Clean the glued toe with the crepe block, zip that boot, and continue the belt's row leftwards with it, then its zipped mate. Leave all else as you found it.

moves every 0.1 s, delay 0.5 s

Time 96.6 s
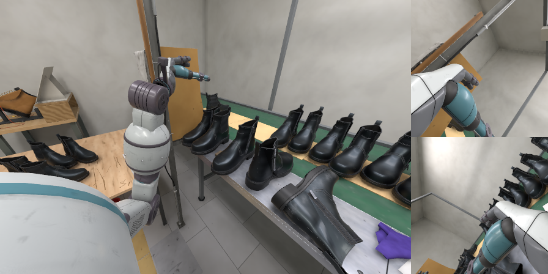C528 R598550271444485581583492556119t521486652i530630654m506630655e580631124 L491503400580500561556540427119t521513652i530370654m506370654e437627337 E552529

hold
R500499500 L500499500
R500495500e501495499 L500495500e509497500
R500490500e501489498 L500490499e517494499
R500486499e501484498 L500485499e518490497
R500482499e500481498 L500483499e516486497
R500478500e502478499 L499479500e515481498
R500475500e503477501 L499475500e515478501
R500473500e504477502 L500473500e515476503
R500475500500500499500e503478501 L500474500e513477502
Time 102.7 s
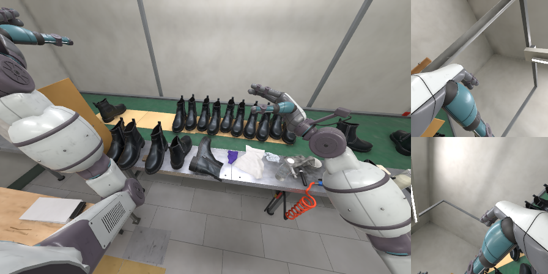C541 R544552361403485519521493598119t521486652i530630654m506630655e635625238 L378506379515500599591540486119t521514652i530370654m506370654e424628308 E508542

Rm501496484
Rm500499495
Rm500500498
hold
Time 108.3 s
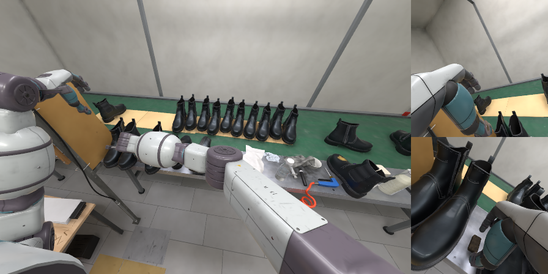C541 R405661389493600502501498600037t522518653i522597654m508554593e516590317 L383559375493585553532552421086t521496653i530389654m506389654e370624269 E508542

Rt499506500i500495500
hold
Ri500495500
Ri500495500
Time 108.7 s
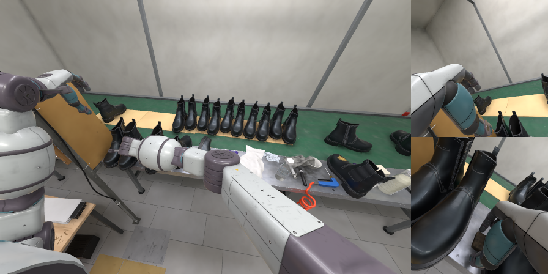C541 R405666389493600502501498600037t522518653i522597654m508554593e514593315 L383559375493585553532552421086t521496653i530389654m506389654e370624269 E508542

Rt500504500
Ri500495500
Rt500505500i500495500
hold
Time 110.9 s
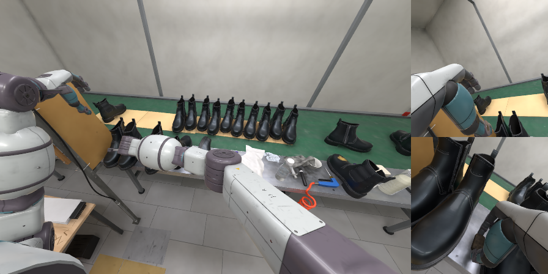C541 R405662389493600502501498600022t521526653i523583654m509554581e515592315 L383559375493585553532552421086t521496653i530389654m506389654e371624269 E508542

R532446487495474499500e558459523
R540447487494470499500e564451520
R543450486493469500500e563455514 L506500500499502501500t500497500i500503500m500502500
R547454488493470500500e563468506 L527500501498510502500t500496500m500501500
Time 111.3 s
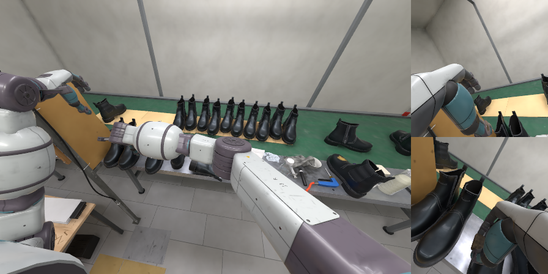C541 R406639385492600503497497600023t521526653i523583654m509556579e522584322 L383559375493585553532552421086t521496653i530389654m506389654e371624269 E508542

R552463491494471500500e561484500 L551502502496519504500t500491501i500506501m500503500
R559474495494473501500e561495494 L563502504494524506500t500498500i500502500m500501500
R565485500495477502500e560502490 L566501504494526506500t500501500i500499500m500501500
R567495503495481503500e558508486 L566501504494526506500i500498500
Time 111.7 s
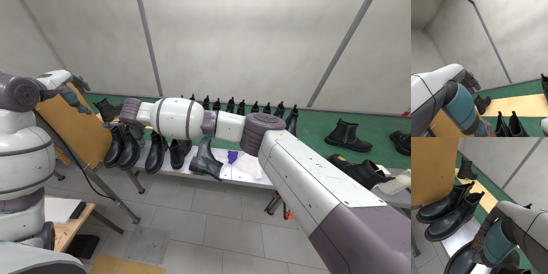C541 R420617378495600495460503591023t521526653i523583654m509556579e544567330 L383559375494585553532552421086t521496653i530389654m506389654e370624269 E508542

R567504505496484503500e554513483 L566503503494526505500
R566507506496485502500e549514481 L565501503494526505500
R566507506496485502500e545513480 L565501504494526505500
R566508506496485503500e541513479 L565502504494526504500
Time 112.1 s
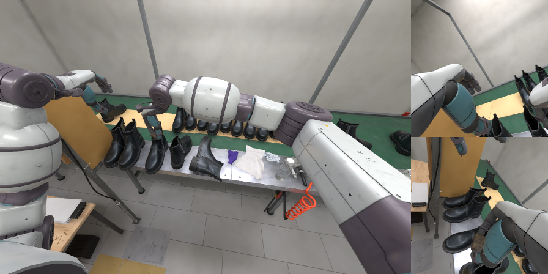C541 R444603374499599487427508568023t521526653i523583654m509556579e571558331 L405560376501588548505548412077t522490653i530394655m506391655e369620273 E508542

R567508507497486503500e538512479 L566502504494526504500
R568508507497486502500e533510480 L567502503495526504500
R567509506497486502500e529509481 L567504503495525505500
R566508506497486502500e525507483 L566505501495523504500
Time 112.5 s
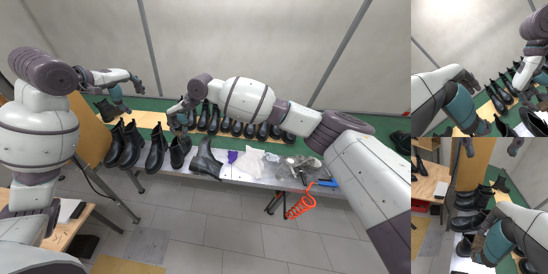C541 R472604376499599483412507548023t521526653i523583654m509556579e594562324 L433561377509592538467539414080t521492653i530392655m506391655e369613285 E508542

R566508506497487502500e522504484 L566507500495522504500
R567509506497489502500e521503484 L566510499495521504500
R567508505498491501500e521502484 L566511497496520504500
R567509504498494501500e522501482 L566513496496518503500
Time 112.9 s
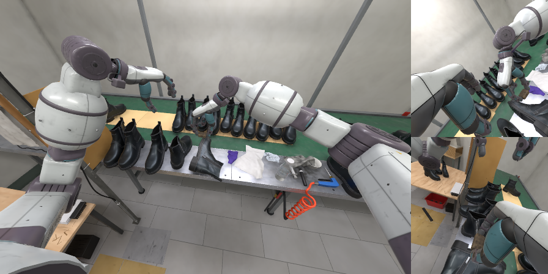C541 R500607378499598479404505528023t521526653i523583654m509556579e611567315 L461563378513596525435528430080t521492653i530392655m506391655e379607302 E508542

R566510503e523500481 L565514495497516503500
R567509503499502500500e525499478 L564516493497515503500
R567510502500505499500e525499476 L563519491497514502500
R566510501500507499500e525499475 L562520491497512502500
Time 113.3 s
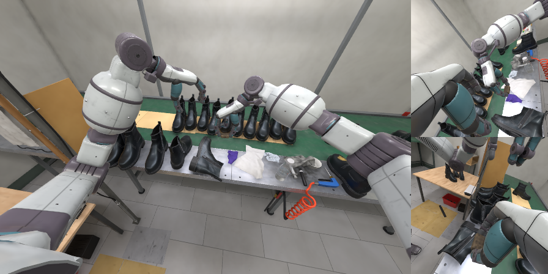C541 R528610380499597476401502511023t521526653i523583654m509556579e622570307 L489567377512598514414517452080t521492653i530392655m506391655e396603318 E508542

R565510501500508499500e523498476 L562521490498511502500
R566511501500508500500e521498477 L561524488498510502500
R566510501500508500500e518498478 L560524488499509501500
R566509501500508499500e516497481 L559524488499508501500e524488508
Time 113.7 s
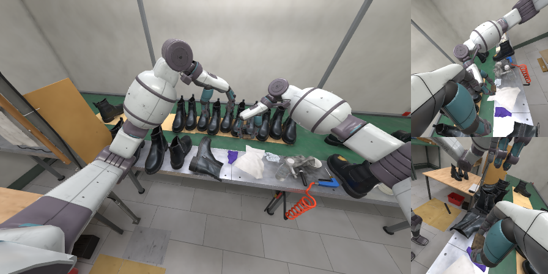C541 R557614381498597475400501510023t521526653i523583654m509556579e632570298 L517574374509599506404510473080t521492653i530392655m506391655e416602327 E508542

R565510501500508499500e513497483 L559526487499507501500e516479513
R564510501500508499500e511497486 L557526488499507501500e527487508
R560510501500507499500e508498489 L558527487498508500500e541499500
R538506500501505499500 L560526487498508500500
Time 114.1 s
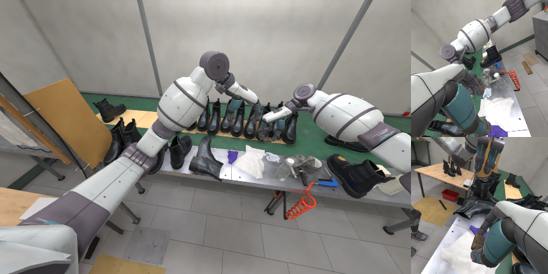C541 R585618382495597475402500521023t521526653i523583654m509556579e642570288 L544583369506600500401506489080t521492653i530392655m506391655e436602331 E508542

R514501500 L560526487499507501500
L559525487499507501500
L558525487499507500500e542483499
L558525487499507500500e535465507
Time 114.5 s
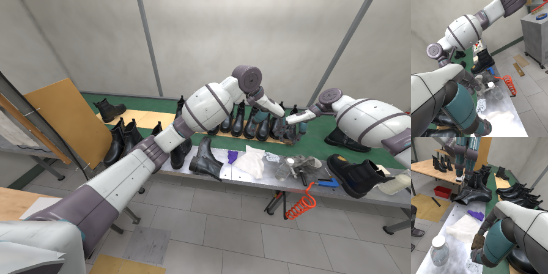C541 R613623383492597476405501533023t521526653i523583654m509556579e648569281 L569594364503600498400503501080t521492653i530392655m506391655e449596335 E508542

L554524489499507500500e533458509
R500502500 L534516494500504500500e521474505
Rt503521496 L512506499e506493502
hold
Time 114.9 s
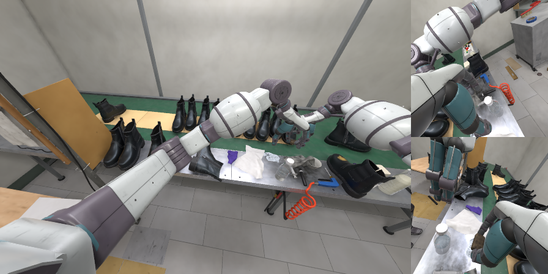C541 R619623382492597477407501536023t521526653i523583654m509556579e649568279 L595606358500600494401500513080t521492653i530392655m506391655e470596333 E508542

hold
hold
hold
R503501500 L502500500
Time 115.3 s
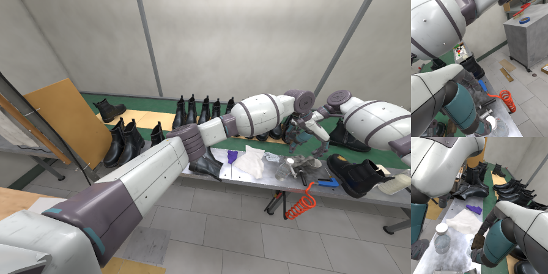C541 R619624382492597477407501535023t521526653i523583654m509556579e649568279 L613614353497600494402498521080t521492653i530392655m506391655e484581335 E508542

R503500500 L503500500
R502499500
hold
hold
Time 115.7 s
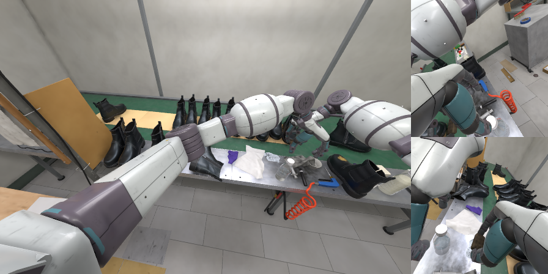C541 R619623383493597477406501535023t522527653i523583654m509556579e650568279 L613614354498600494402499521080t521492653i530392655m506391655e484581336 E508542

hold
hold
B500498500
B501494500
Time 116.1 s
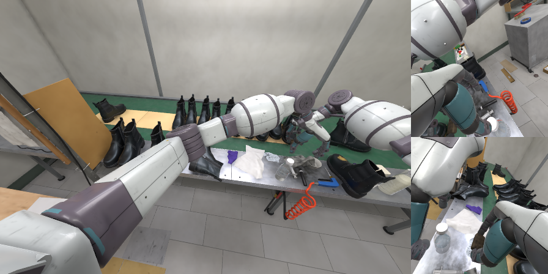C541 R620623383492597477407501535023t522527653i523583654m509556579e649568279 L614614354498600494402499521080t521492653i530392655m506391655e484581336 E508542

B502490501
B502486501
B502482501
B503479501
B504476501
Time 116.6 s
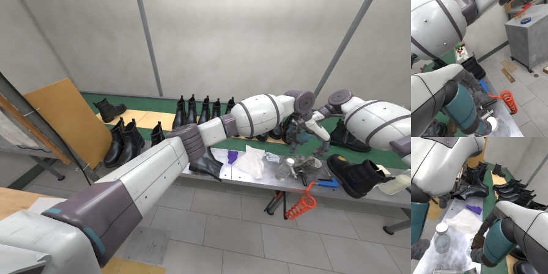C541 R620623382492597477407501535023t522527653i523583654m509556579e650568279 L614614354498600494402500521080t521492653i530392655m506391655e485581335 E508542

B504473501
B504470501
B505468502
B505466502
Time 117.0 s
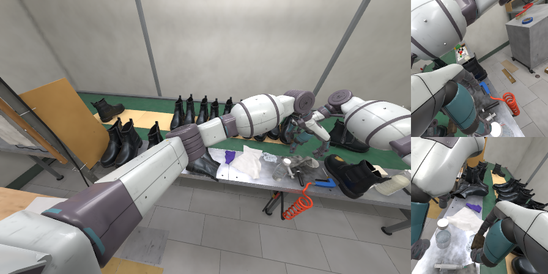C541 R620623382493597477406501535023t522527653i523583654m509556579e650568279 L614614354498600494402500521080t521492653i530392655m506391655e485581335 E508542

B505464502
B505463502
B506462502
B506461502
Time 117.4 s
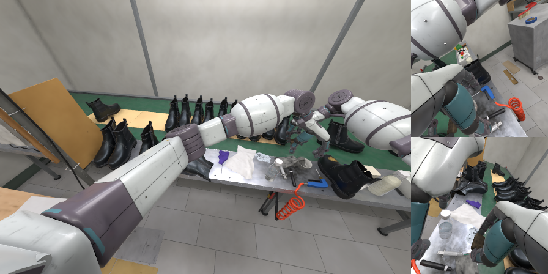C541 R620623383493597477406501535023t522527653i523583654m509556579e650568279 L614614354498600494402500521080t521492653i530392655m506391655e485581335 E508542

B506461502
B506461502
B506462502
B505463502
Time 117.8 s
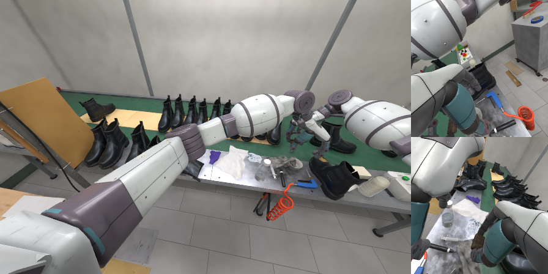C541 R620623383492597477407501535023t522527653i523583654m509556579e649568279 L614614354498600494402500521080t521492653i530392655m506391655e484581335 E508542

B505464502
B505466501
B505468501
B504470501
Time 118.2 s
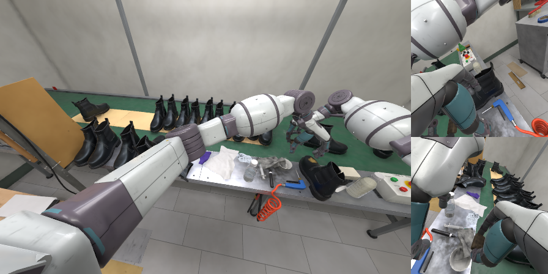C541 R620624382492597477407501535023t522527653i523583654m509556579e649568279 L614614354498600494402500521080t521492653i530392655m506391655e484581335 E508542

R499500500 B504472502
B504476502
B503479501
B502482501
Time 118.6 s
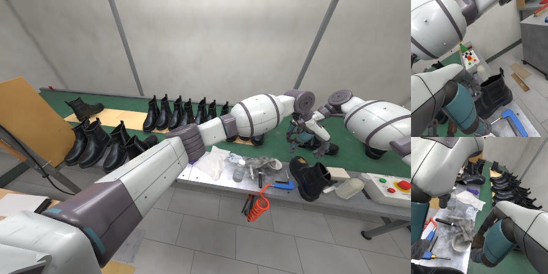C541 R620623383492597477407501535023t522527653i523583654m509556579e649568279 L614614354498600494402499521080t521492653i530392655m506391655e484581336 E508542

B502486501
B502490500
B501493500
hold
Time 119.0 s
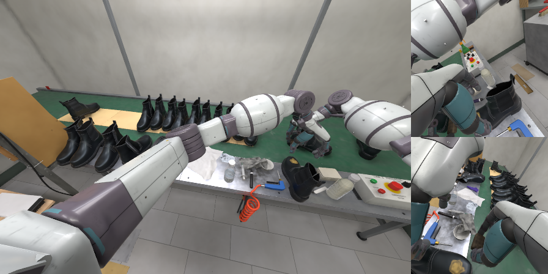C541 R620624383492597477407501535023t522527653i523583654m509556579e649568279 L614614354498600494402499521080t521492653i530392655m506391655e484581336 E508542

hold
hold
hold
hold
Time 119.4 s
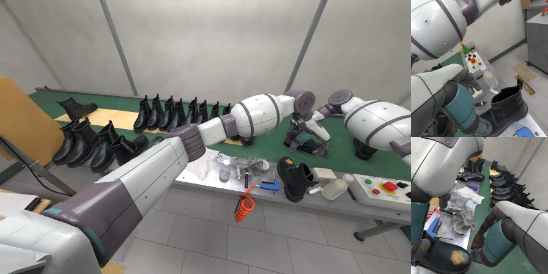C541 R620624383492597477407501535023t522527653i523583654m509556579e649568279 L614614354498600494402499521080t521492653i530392655m506391655e484581336 E508542

hold
R500508496 L502517501e497497502
R500516491499500500500 L504533502e496494503
R500521489 L503542502500499500500e496494504
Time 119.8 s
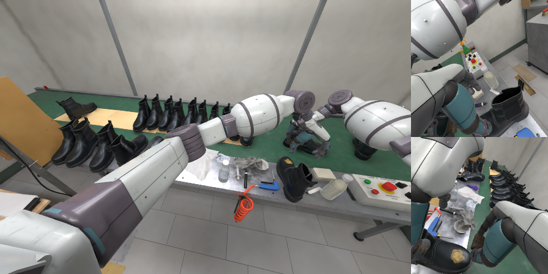C541 R620623382492597477407501535023t522527653i523583654m509556579e649568279 L614614354498600494402499521080t521492653i530392655m506391655e485581336 E508542

R500519490499500501500 L504540502e498493503
R500519490 L502538502e499493502
R500519490 L501537501e501501500
R500519490499500500500 L500537501e501511496
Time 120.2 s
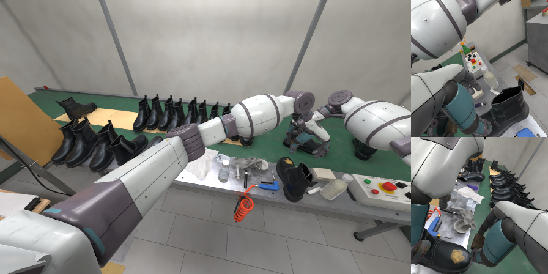C541 R620625382492597477406501535023t522527653i523583654m509556579e650569278 L614616354498600494402500521080t521492653i530392655m506391655e484581336 E508542

R500520490 L500537500e503518493
R500519490499500501500 L500536501e503518492
R500518490 L500534500500499500500e503516492
R500512494499500500500 L500522499
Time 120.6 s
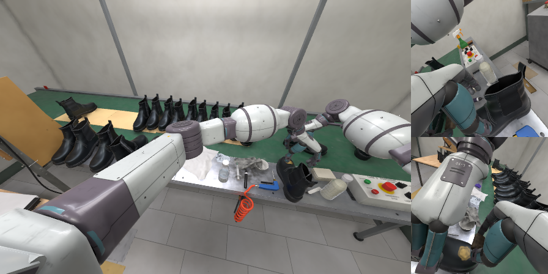C541 R620633377492597476406501535023t522527653i523583654m509556579e651572275 L616634354498600494402499520080t521492653i530392655m506391655e484578337 E508542

hold
hold
Lt500498500i500501500m500502500
Lt500494500i500504500m500505500
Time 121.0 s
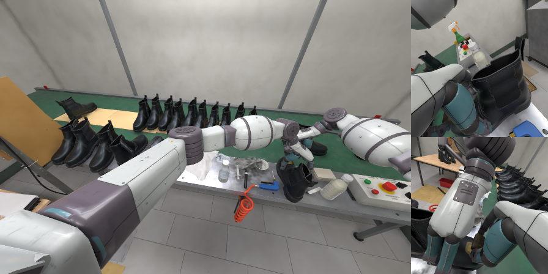C541 R620642373491596474406501535023t522527653i523583654m509556579e652575271 L616649354498600493402500520080t521492653i530392655m506391655e485584334 E508542

hold
Lt500495500i500504500m500505500
Lt500496500i500505500m500505500
Lt500496500m499500500
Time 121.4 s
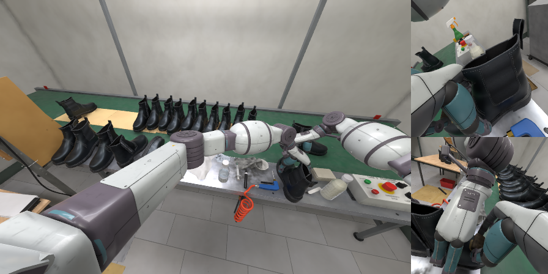C541 R620644371491596474406501535023t522527653i523583654m509556579e652576271 L616655354498600493402499519080t521492653i530392655m506391655e485586333 E508542

Lt500501500i500505500m500499500
Lt500501500i500500499m500501500
Lt500488499i500508499m500506499
Lt501474497i500516498m500510498
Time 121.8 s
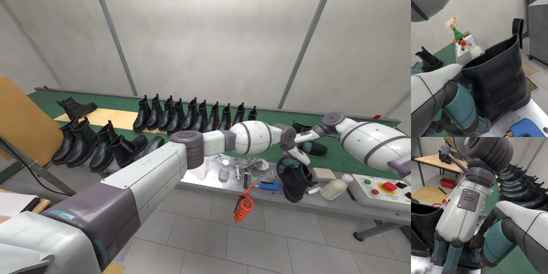C541 R619645371491596474406501535023t522527653i523583654m509556579e652576271 L616655354498600493402500519071t522487653i530396655m506396655e485586333 E508542

R500501499 Lt502465494i500522497m500513498
R500504499
R500508498 Lt502465493i499523497m500514498
R499509498
R499509499
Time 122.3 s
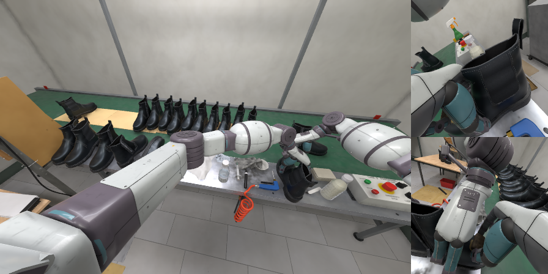C541 R620645371491596473406501535023t522527653i523583654m509556579e652576271 L616655354498600493402500519067t521486653i530399654m506396655e485586333 E508542

R500505500 Lt503465493i500523496
hold
Rt501521495
hold
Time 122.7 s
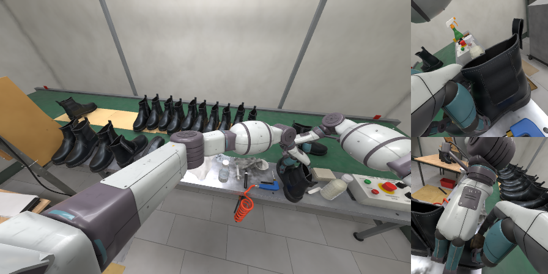C541 R620646371491596473406501535023t522527653i523583654m509556579e652577270 L616655354498600493402499519064t521483653i530401654m506397655e486586333 E508542

hold
hold
R499499500 L499500501
R498499500
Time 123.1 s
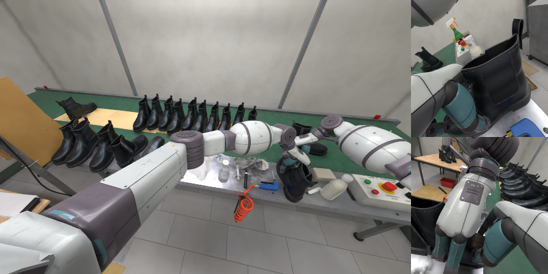C541 R619649370491596473406501535023t522527653i523583654m509556579e652578270 L616655354498600493402500519064t521483653i530401655m505398655e485586333 E508542

hold
hold
hold
R500501500
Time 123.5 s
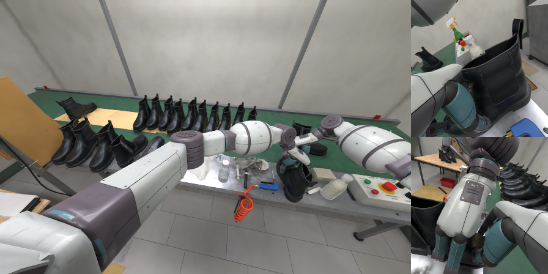C541 R619649370491596473406501535022t521527653i523583654m509556579e652578270 L616655354498600493402500519064t521483653i530401655m505398655e486586333 E508542

R500503500
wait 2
R492503502499500497500
R488504504499499495500
R494503500500499499500
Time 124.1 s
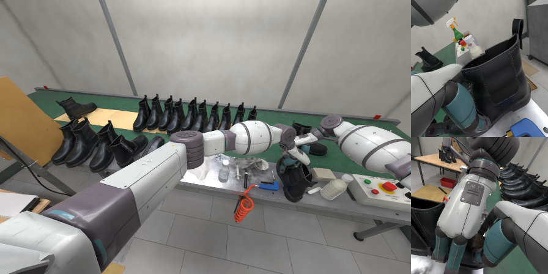C541 R619649370491596474406501535022t521527653i523583654m509556579e651578270 L615655354498600493402500519064t522483653i530401655m505398655e485586333 E508542

R507501495501501504500
R516502493501502507500
R518502494501501506500
R506503500500500502500
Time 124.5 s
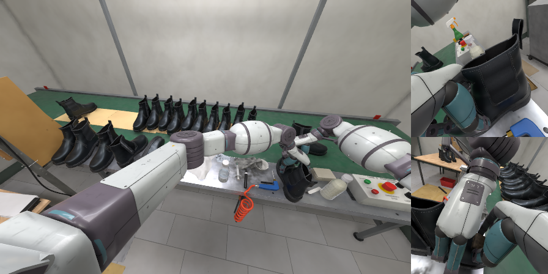C541 R618649371493596473407503535023t521526653i523583654m509556579e651578271 L615655355498600493402499519064t522483653i530401655m505398655e485586333 E508542

R492503506499499496500t503520496
R483503507499499493500e497495509
R482503505499499494500e498495507
R494502498500500499500 L500500500
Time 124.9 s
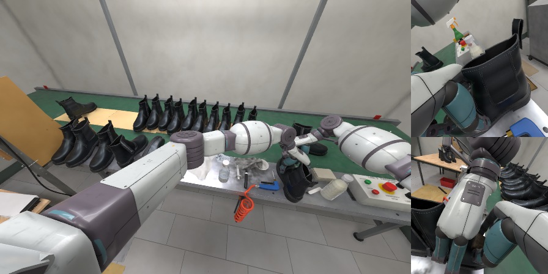C541 R620649370490596474407500536022t521527653i523584654m509556579e652579269 L616655354498600493402500519064t522483653i530401655m505398655e486586333 E508542

R507501493501500504500
R517501492501501506500
R518503495501502506500
R506503501500501502500
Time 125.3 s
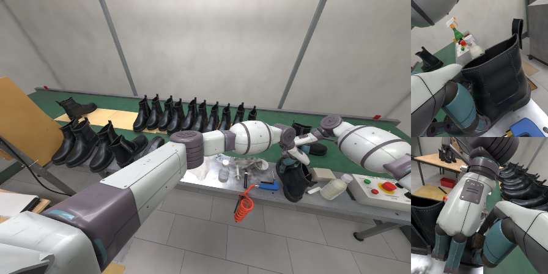C541 R619649371493596473406503535023t522526653i523582654m509556579e651578271 L615655355498600493402499519064t522484653i530401655m505398655e485586333 E508542

R492503506499499496500
R483503507499498493500
R482503504499498494500
R494502498500500499500
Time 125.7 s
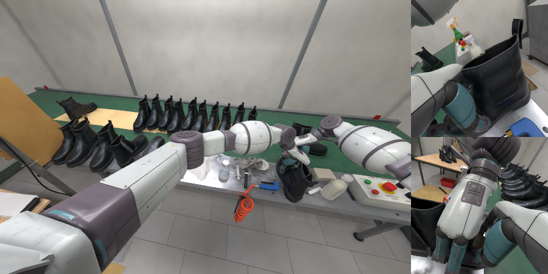C541 R620649370490596474407500535022t522527653i523584654m509556579e652578269 L616655354498600493402500519064t522484653i530401655m505398655e485586333 E508542

R507501493501501504500
R517501492501501506500 Lt501465493i499523496m501513497
R518503495501501506500e502500495
R507504504499501502500
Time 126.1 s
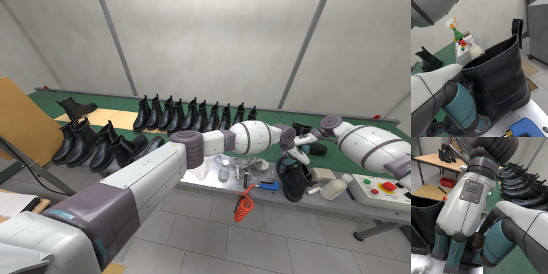C541 R618649371493596473406503535023t522526653i523583654m509556579e651578271 L615655355498600493402499519064t522484653i530401655m505398655e485586333 E508542

R494505512497500497500
R485506517495498494500
R484506517494498494500
R496505510496499499500
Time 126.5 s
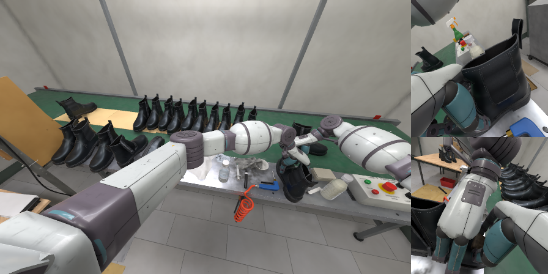C541 R620649370490596474406500535022t522527653i523584654m509556579e652579269 L615655354498600493402499519064t522484653i530401655m505398655e485586333 E508542

R510503502498501504500
R518503497500502506500
R518503497501502506500
R507504501500500501500
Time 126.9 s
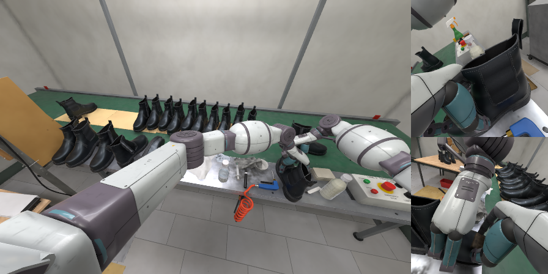C541 R619650374492595471406503535023t523526653i523583654m509556579e648579275 L615655355498600494402499519064t522484653i529401654m506398655e485586334 E508542

R492504506499499496500
R484504507498498494500
R483504504498498494500
R493502499500499498500e503497498
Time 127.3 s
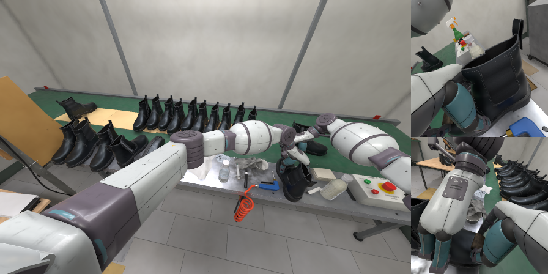C541 R621650376488594467407501536023t522527653i523583654m509556579e645580279 L615655355498600493402499519064t521484653i530401655m506398655e486586333 E508542

R506501494501501504500
R516502492501502507500t501523495i503483495
R517503494501502506500
R507503500500501501500t501519496i503480495
